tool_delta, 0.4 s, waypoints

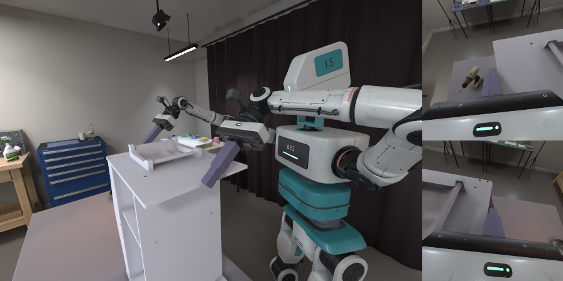R -293 176 720, -57 66 -48, -65 0 76, 0. L -11 176 370, -59 66 -47, -62 1 79, 0. Base. Camera 703, -1 22 98, 100 3 0

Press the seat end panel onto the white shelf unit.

R499498501500500500500 L500501500500500500500 B500500500
